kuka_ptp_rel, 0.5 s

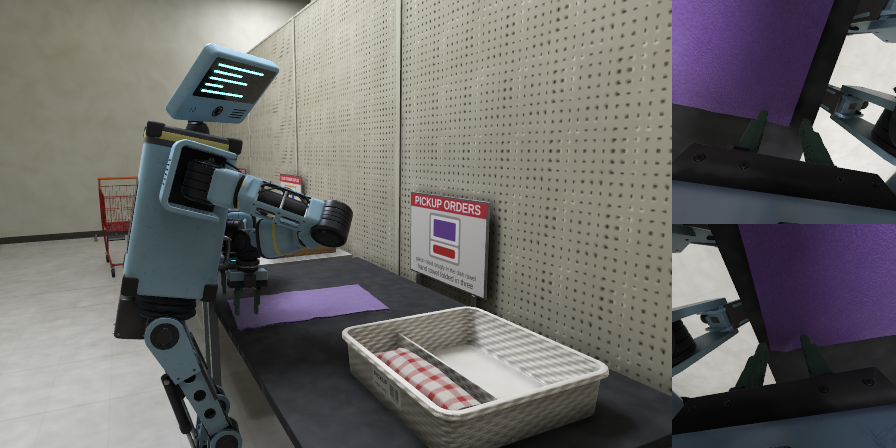R joints 85 24 -124 142 53 -80 36, 137 -126 850, -8 -6 -100, 100 -1 -8, 45. L joints 71 27 -112 142 -133 92 30, 139 105 851, -3 2 -100, -100 1 3, 45. Torso joints 498. Base. Camera -140 -1481 1319, 38 91 -16, 92 -39 -1

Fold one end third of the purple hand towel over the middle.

R: PTP_REL {A1 -7.09, A2 -1.98, A3 -3.72, A4 -3.38, A5 -12.14, A6 -0.49, A7 5.44}
R: GRIP(36.9)
L: PTP_REL {A1 -3.04, A2 0.16, A3 -4.13, A4 -4.42, A5 -7.29, A6 -4.31, A7 -3.31}
L: GRIP(34.5)
